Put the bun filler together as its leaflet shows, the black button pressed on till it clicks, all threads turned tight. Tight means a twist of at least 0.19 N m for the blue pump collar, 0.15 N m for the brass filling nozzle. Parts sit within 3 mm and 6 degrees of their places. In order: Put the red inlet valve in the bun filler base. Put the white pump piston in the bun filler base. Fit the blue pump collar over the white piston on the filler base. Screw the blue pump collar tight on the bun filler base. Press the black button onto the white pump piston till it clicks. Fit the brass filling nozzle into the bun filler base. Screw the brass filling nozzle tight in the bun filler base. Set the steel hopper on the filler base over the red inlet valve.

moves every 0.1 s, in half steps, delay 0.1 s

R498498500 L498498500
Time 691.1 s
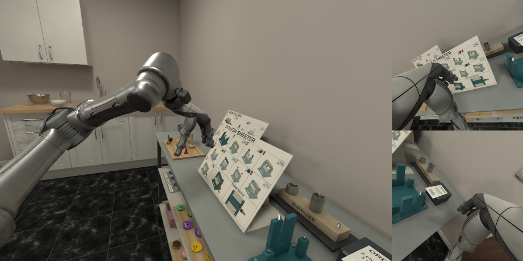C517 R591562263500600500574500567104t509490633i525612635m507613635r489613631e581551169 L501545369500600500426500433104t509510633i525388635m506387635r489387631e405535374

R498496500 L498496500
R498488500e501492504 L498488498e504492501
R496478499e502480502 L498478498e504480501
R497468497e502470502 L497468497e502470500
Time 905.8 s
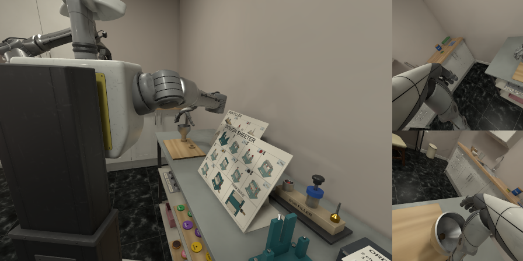C517 R482581568500600500416500554104t507476626i525626627m506627627r489625624e527526475 L365487531500600500492500400104t509510633i525388635m507387635r489387631e291477469

R500516498i500495504m500494504r500496503
R499508496t500502500i500496502m500496503
R499504496t499494498m500498501
Rt499503501i500494502m500495502
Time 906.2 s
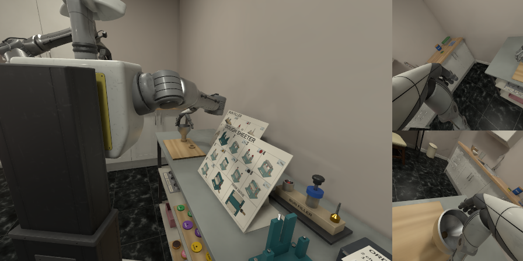C517 R482585568500600500416500554104t508483629i525619631m506620632r489620628e526528474 L365487531500600500492500400104t509510633i525388635m507387635r489387631e291477469

Rt500502501i500501500m500499501
Rt500500499i500501500
Rt500501500i500499501m500498501r500496502
Rt500504502i500494503m500493502r500493503
Rt501509504i500490503m500490502r500490503
Rt501510504i500491502m500490501r500490501
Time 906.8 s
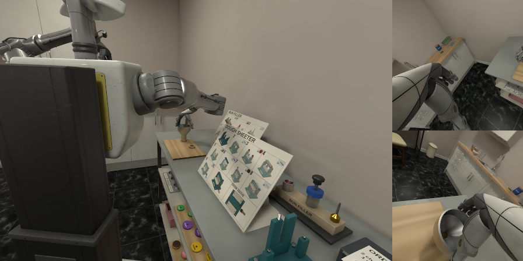C517 R482585568500600500416500554104t508484629i525616633m506616634r489616630e526528474 L365487531500600500492500400104t509510633i525388635m507387635r489387631e291477469

Rt501510503i500497501m500497501r500496500
Rt501507502i500498500m501497501r500497500
Rt499499500i500495501m501497501
Rt499515501i499485502m500491500r500493500
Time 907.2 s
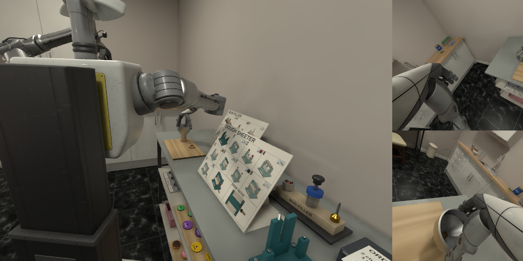C517 R482585568500600500416500554098t509494633i525609635m506608635r489608631e526528474 L365487531500600500492500400104t509510633i525388635m507387635r489387631e291477469

Rt500532501i499479502m500488500
Rt500533501m500490500
R501490496t500528503i499480500m500487499r500498500
R501476496t500522504i499483501m500488500r500495500
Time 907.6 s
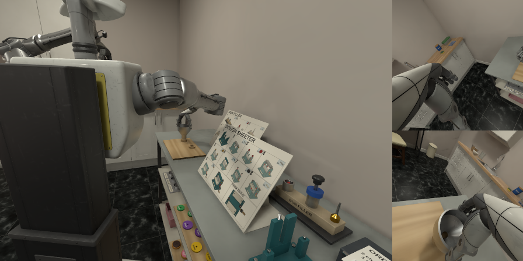C517 R482585568500600501416500554093t510496634i526605636m507605635r489601631e526528474 L365487531500600500492500400104t509510633i525388635m507387635r489387631e291477469

R501450496t500517504i498487501m499490500r500495500
R504422493t500515503i498490501m500492500
R516406483t500518503i498489501r500498500
R530412468t501532504i499484501m500490500r500497500
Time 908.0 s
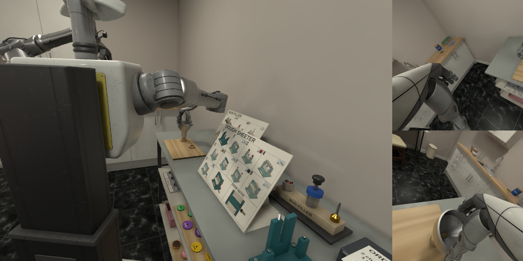C517 R482576568500600501416500554096t509491633i525604635m506604635r489598631e528523474 L365487531500600500492500400104t509510633i525388635m507387635r489387631e291477468

R547428455t502540503i499479501m500487500r500496500
R564446443498500502500t502542502i498478500m500486499
R575466433t502542502i498476500r500495500
R580482428t502543501m500485499
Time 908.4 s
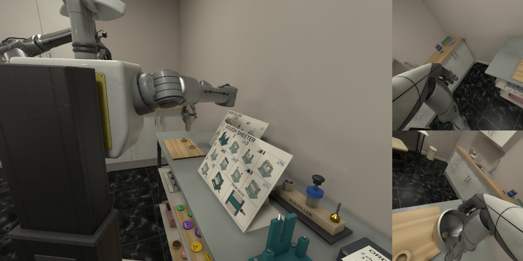C517 R491561559500600501416500554094t509494634i526604635m507604635r489598631e540515467 L365487531500600500492500400104t509510633i525388635m506387635r489387631e291477468

R581492424t502541501i498475500
R581498424t501541501
R579500422t501541501m499484499
R578500421t502541501r500494500
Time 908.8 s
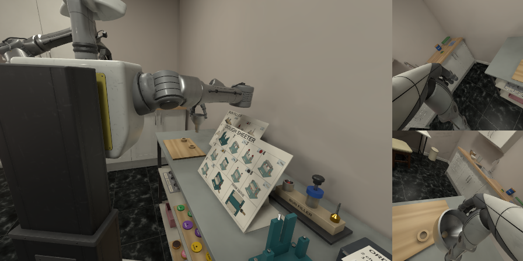C517 R509559544500600501416500554093t509495634i526604635m507604635r489598631e554513450 L365487531500600500492500400104t509510633i525388635m507387635r489387631e291477468

R576498419t502541501
R575498417t502541501m500484499
R575496417t501541501
R573496416t501541501r501494500
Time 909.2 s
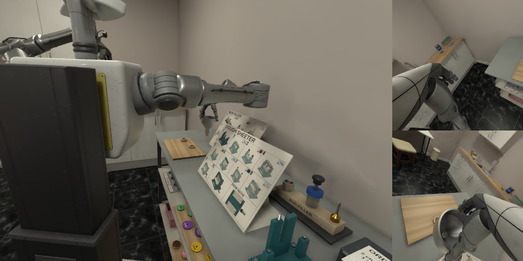C517 R525559527500600501416500554093t509494634i526604635m506604635r488598631e564510432 L365487531500600500492500400104t509510633i525388635m507387635r489387631e291477469

R571496414t501541501
R570496411t501541501
R568494411t501540501i497475500
R565492412t501540501
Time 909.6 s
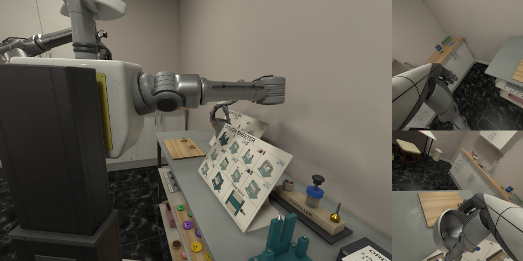C517 R541558509500600500416500554093t509494634i526604635m507604635r489598631e570504413 L365487531500600500492500400104t509510633i525388635m507387635r489387631e291477469

R563492412t501540501
R564492410t501540501
R562490408t501540501
R560488409t501540502
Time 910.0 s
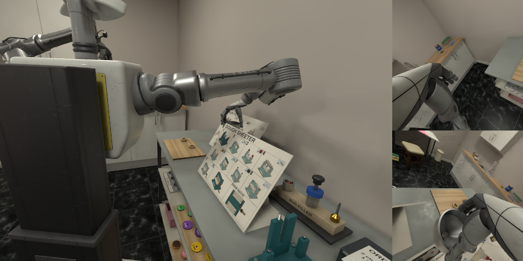C517 R555557490500600501416499554093t509494634i525604635m506604635r489598631e570490396 L365487531500600500492500400104t509510633i525388635m507387635r489387631e291477469

R558488409t501540502
R556490406t501540502
R556488406t501540502m500485500
R554486406t501539502i498476500
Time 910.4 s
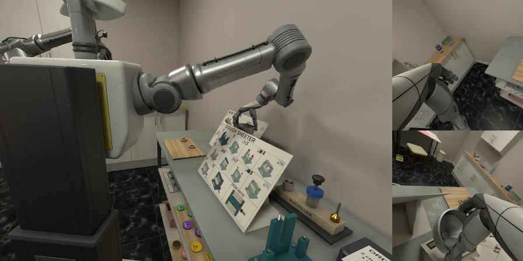C517 R569555471500600500416499554094t509494634i525603635m506604635r489598631e564471387 L365487531500600500492500400104t509510633i525388635m507387635r489387631e291477469

R553486403t501538502i498477500m500486499
R551486403t501538502m500486499r501495500
R549484402t501538502
R547482402t501537502
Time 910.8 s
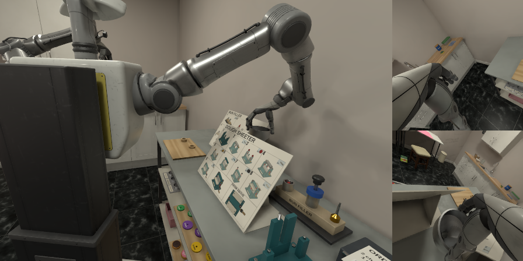C517 R581553451500600501416499554094t509494634i525603635m507604635r489598631e557459383 L365487531500600500492500400104t509510633i525388635m507387635r489387631e291477469

R543484401t501537503i497478501
R543488401t501536503
R543494403t501536503
R540504405t501536503m500487500
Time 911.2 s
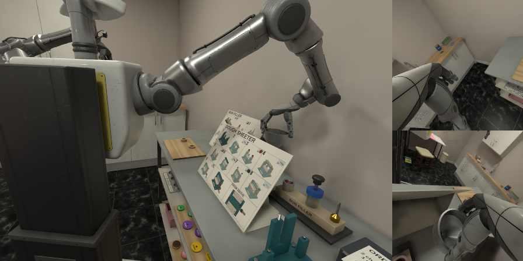C517 R591550430500600501416499554094t509493634i525603635m507604635r489598631e554455380 L365487531500600500492500400104t509510633i525388635m507387635r489387631e291477469

R536518416t501536503
R528536431t501536503
R519546451t501536503
R508548473t501537502
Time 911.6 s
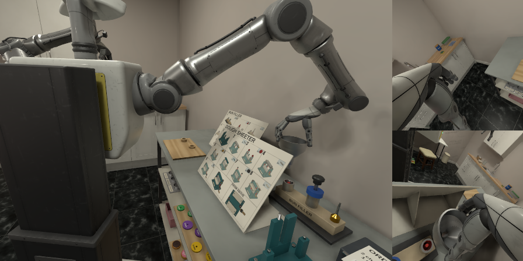C517 R600555411500600501416499554094t509493634i525603635m506604635r489598631e557459379 L365487531500600500492500400104t509510633i525388635m507387635r489387631e291477469

R503538488t501537502
R497526495t501537502
R497512497t501540502i498476500m500486499
Rt502542502i498475500m500485499
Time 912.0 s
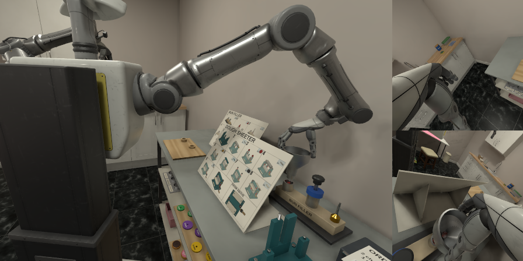C517 R602563409500600500416500554094t509494634i525603635m506604636r489598631e559462380 L365487531500600500492500400104t509510633i525388635m507387635r489387631e291477469

Rt502542501
Rt501540502i497475500
Rt501540502
Rt501539502i497476500
Rt501539502
R494496499t501539502
Rt501539502m500486499
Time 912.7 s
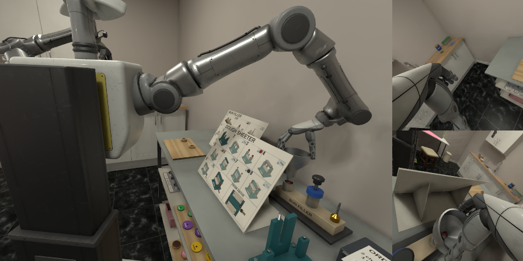C517 R602564409500600500416500554094t509494634i525603635m507604635r489598631e559463380 L365487531500600500492500400104t509510633i525388635m507387635r489387631e291477469

Rt501538502
Rt501538502
Rt501538502
Rt501538502
R494498499501500496500t501537502
R492502498501500494500t501537502i497477500
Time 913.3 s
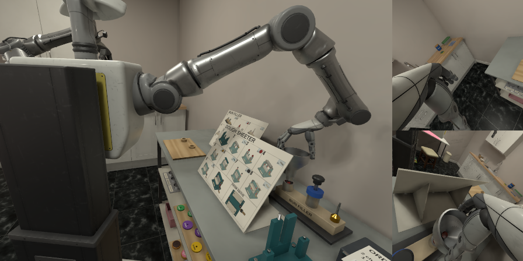C517 R601564409500600500416500554094t509494634i525603635m507604635r489598631e559463380 L365487531500600500492500400104t509510633i525388635m507387635r489387631e291477469

R494504499t501537502
R496506499t501537502
R498508498t501537502
R498508498t501537503
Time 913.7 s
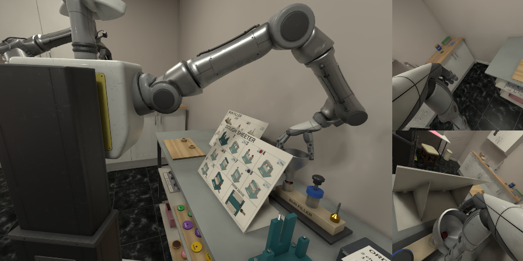C517 R600565409502600500416502554094t509493634i525603635m506603635r489597631e558462380 L365487531500600500492500400104t509510633i525388635m507387635r489387631e291477469

R498508498t501536503
R497508497t501536503
R497508497t501536503i498478501m500487500
R496506499t501535503i498479501m500488500
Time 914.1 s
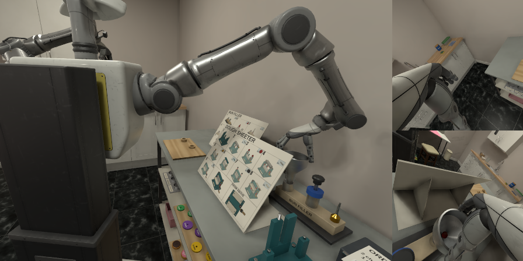C517 R601568409502600500416502554094t509493634i525603635m506603635r489597631e559463380 L365487531500600500492500400104t509510633i525388635m507387635r489387631e291477469

R498506500t501534503
R498508500t501534503
R498508498t502536503
R497508497t502538503
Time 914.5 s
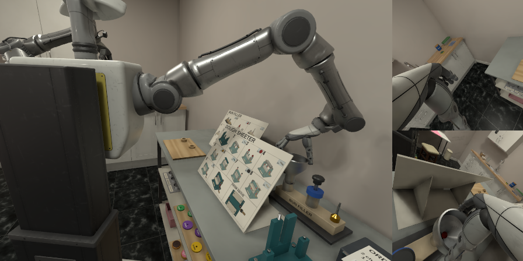C517 R601570409502600500416502554094t509493634i525603635m506603635r489597631e560465380 L365487531500600500492500400104t509510633i525388635m507387635r489387631e291477469

R497506497t502538502i497478500m500487499
Rt502537502
Rt502536503
Rt502536503i498477501
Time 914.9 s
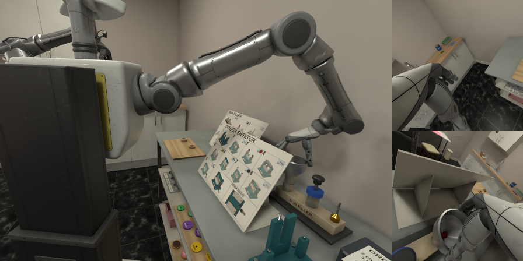C517 R601572409502600500416502554094t509493634i525603635m506603635r489597631e561466381 L365487531500600500492500400104t509510633i525388635m507387635r489387631e291477469

Rt502536503
Rt501520503i498488501m500493500r501498500
R498498500t500502500i500499500m500499500r500499500
R498496500t500500499i500501500m500501500r500501500
hold
R498490498t500500499i499501500m500501500r500502500
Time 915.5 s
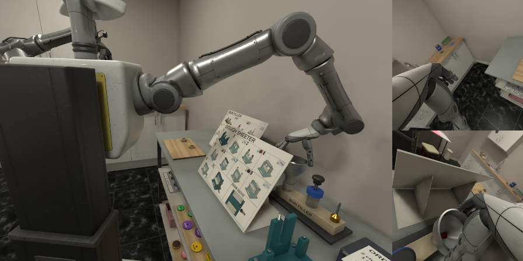C517 R601572409502600500416502554097t509491633i525604635m506604635r489598631e561466381 L365487531500600500492500400104t509510633i525388635m507387635r489387631e291477469

R497480497t500499500i499501500m500501500r500502500
R496466499t499495498i500505500m500505500r500505500
R495450503t499490495i500511498m500511498r500510500
R493438513t499489495i500513496m500514496r500514499
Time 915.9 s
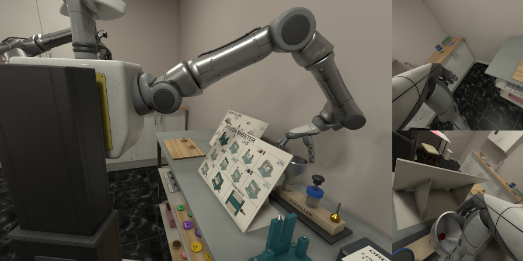C517 R601567409502600500416502554104t509488632i525608635m506608635r489602631e559463380 L365487531500600500492500400104t509510633i525388635m507387635r489387631e291477469

R485436531t499493496i500509496r500515497e482472490
R478438552500500502500t500498499m500505498r500511496
R475438566
R473440572501500504500t500502501r500503499
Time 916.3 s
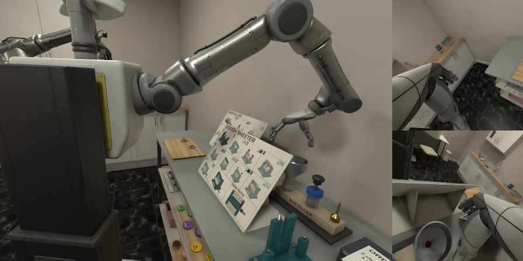C517 R597552420502600500416502554104t508480627i525619631m506620632r489619627e554456379 L365487531500600500492500400104t509510633i525388635m507387635r489387631e291477469

R470444575t500502501
R471454571t500502502
R476468562
R481482547
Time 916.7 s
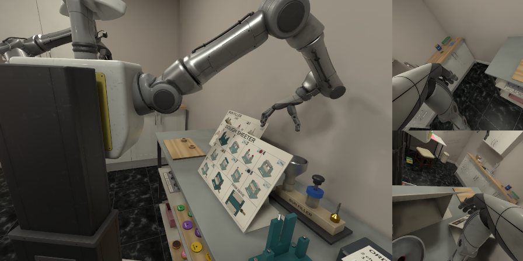C517 R592543434501600500416501554104t508482629i525620631m506620632r489621627e553454380 L365487531500600500492500400104t509510633i525388635m507387635r489387631e291477469

R488496526t500501500
R493504511
R496506501
R497504497
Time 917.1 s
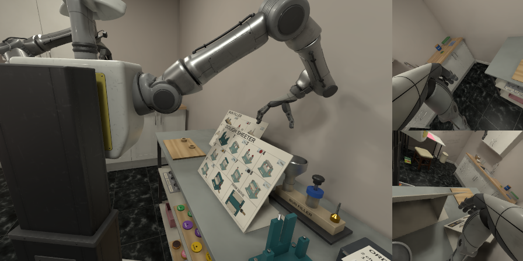C517 R590543440500600500416500554104t508483629i525620631m506620632r489621627e554454381 L365487531500600500492500400104t509510633i525388635m507387635r489387631e291477469

hold
hold
hold
hold
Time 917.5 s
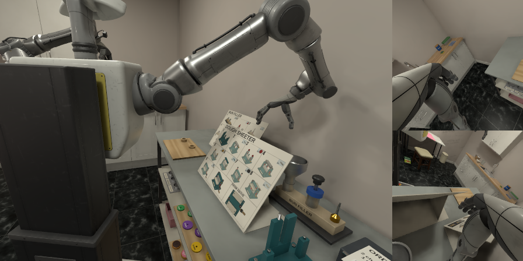C517 R590543440500600500416500554104t508483629i525620631m506620632r489621627e554455381 L365487531500600500492500400104t509510633i525388635m507387635r489387631e291477469

hold
hold
hold
hold
